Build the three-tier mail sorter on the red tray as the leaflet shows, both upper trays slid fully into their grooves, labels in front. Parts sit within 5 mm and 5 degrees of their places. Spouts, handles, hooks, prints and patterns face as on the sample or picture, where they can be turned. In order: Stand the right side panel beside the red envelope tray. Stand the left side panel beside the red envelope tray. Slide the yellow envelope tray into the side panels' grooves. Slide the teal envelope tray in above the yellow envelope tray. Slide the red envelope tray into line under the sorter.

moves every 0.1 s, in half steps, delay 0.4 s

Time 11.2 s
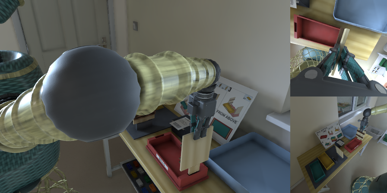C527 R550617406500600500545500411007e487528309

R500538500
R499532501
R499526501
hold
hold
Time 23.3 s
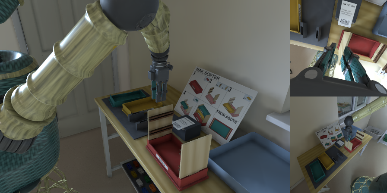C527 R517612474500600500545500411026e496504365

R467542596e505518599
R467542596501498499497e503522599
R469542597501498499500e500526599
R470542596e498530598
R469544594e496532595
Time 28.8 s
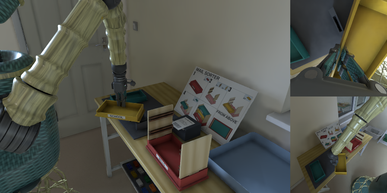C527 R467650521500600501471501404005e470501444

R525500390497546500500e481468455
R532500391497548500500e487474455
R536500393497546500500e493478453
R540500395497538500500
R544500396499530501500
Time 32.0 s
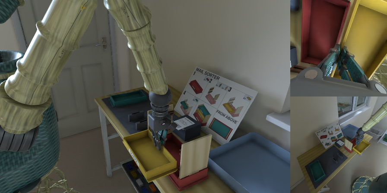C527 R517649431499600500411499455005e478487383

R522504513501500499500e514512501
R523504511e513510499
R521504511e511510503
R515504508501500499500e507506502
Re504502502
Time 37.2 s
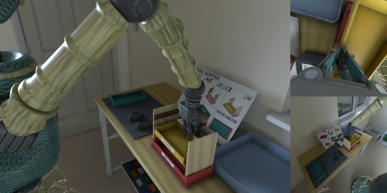C527 R552649448499600500411499455005e496503387

Re502502496
hold
hold
hold
hold
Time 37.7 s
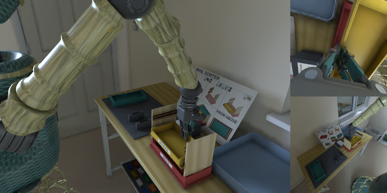C527 R548649446499600500411499455005e494501386

R497496500
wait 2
R500504500502500496500
R503508503503500492500
R510508505503500492500
R516508509
R519508510
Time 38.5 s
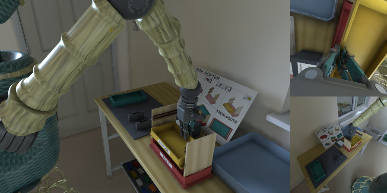C527 R548648446499600500411499455005e494501386

R518508511
hold
hold
hold
R501502501499500501500
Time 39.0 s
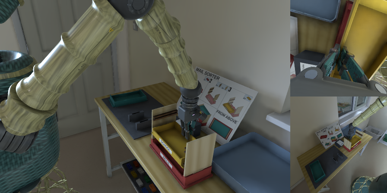C527 R550649447502600501411502455005e495502387

R499498501497500505520e506506495
R497498500e506506495
Re503502497
hold
hold
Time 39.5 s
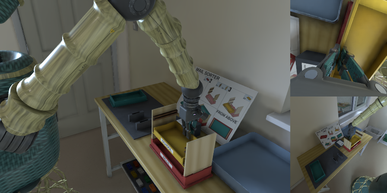C527 R551649448501600501411501455005e495502387

hold
hold
hold
R499480501
R500460500
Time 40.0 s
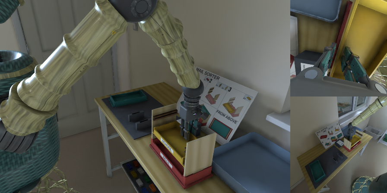C527 R551649448499600500411499454026e496503387

R499432501e472472477
R497410505e463466471
R491400516499496501500e460464476
R483400532499488501500e463466485
R473410551500480500500e468472497
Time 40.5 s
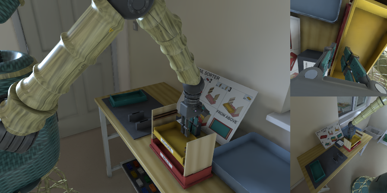C527 R551643448499600500411499455026e494501385

R465424566500474500500e474480507
R456448580500472500500e484488525
R451468589500470500500e491494538
R446488593500470500500e498500549
R445500594500470500504e504506553
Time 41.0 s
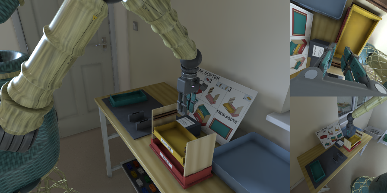C527 R547617457500600500416500445026e484492380

R445510594501470501500e506510558
R446518593501470501506e509514561
R446522593500472500500e510516563
R445526592501472499500
R446530590503470500500
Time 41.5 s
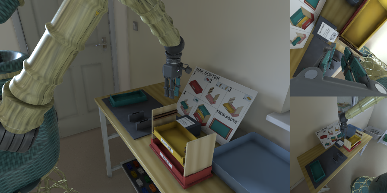C527 R533612481500600499435499424030e481490391

R446534590501470501505e509528567
R446534590501470501500e510532569
R446536590503470500500e507532571
R448536589501470499500e504532571
R448538586501472499505e503536572
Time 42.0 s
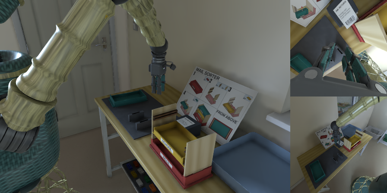C527 R518619506500600499458499409036e483494409

R448540586503472500500e501540574
R448542586501470501500e498542574
R448542586500470500500e497546575
R448544586501470499503e496548573
R448546586501470499500e493552573
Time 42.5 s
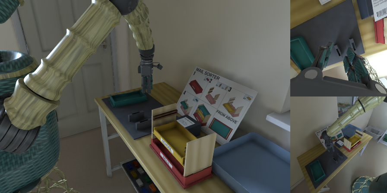C527 R504629530500600499485499401043e484503429

R451546584501470499500e490556573
R451550584503472500500e489558572
R453554579503472500500e487562570
R456558574501474499500e486564566
R462560563501478499500
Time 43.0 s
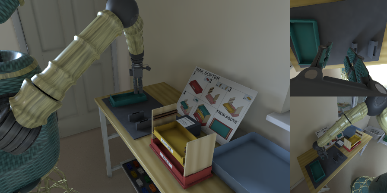C527 R489641553500600499513499401046e483516450

R476552543
R487540522503496500500
R495526507
R499516501500498500500
hold
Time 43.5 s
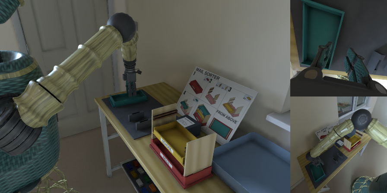C527 R477656573500600500536499407046e479534469

R500502500
hold
hold
hold
hold
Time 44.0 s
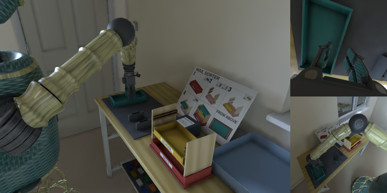C527 R476661575500600500538500407046e478539473

R500512500500502500491
R501528499500502500482e515524502
R500540500e520534504
R503542500e511530506
R500532500500500500496e508524503
R499520501e511522501
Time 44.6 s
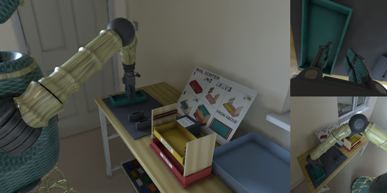C527 R477662575500600500537500407044e478539473

R500510500e509512498
hold
hold
R500498500500500500476
hold
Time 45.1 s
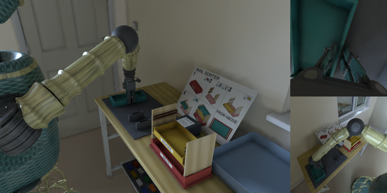C527 R476671575500600500537500407024e482547475

hold
hold
hold
hold
R500482500
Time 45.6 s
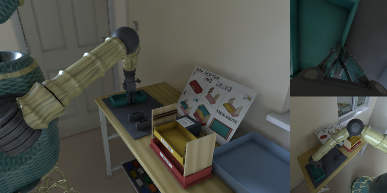C527 R477672575500600500537500407006e482547474

R500462497
R503440479501496499500
R507430456501490499500e519442449
R512432433501480501500
R518444415500472503500
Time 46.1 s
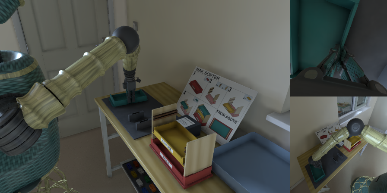C527 R477669575500600500537500407005e482547474

R518456403499468501500e542450412
R515462399500466500500e541456408
R516466395500466500500e540460406
R519470392499466501500e538466402
R518474393499466501500e537470400
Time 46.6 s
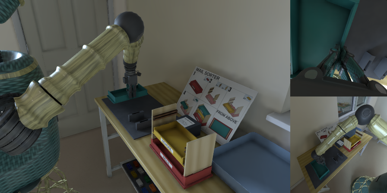C527 R480654559501600501552500415005e487532460

R515478393499468501500e534476400
R512476393499468501500e530478398
R511478392499466501500e527482395
R512480390499466501500e525486392
R509482390499466501500e522492389
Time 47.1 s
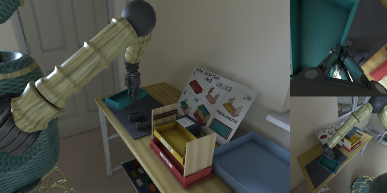C527 R485645531500600501576500435005e498521434

R507482390500466500500e518494388
R505482391499466499500e514496386
R505482391497466500500e510502384
R508482391499466501500e507508379
R514482392499466501500e503512374
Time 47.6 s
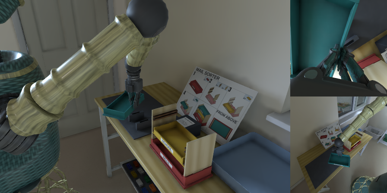C527 R488640502500600501593500462005e504516405

R519482392499468501500e499518372
R526484394499468501500e495526368
R534484397499466501500e491532369
R543486398497466500500e486540370
R548486401497466500500e482546374
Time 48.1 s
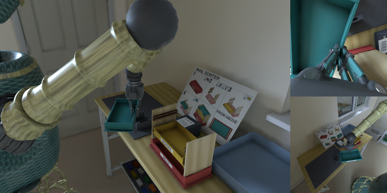C527 R490635472500600501600500493005e507516372

R554488404497466500500e477550381
R559490410497468500500e475552391
R568490420499472501500
R570490435499476501500
R562492461499484499500
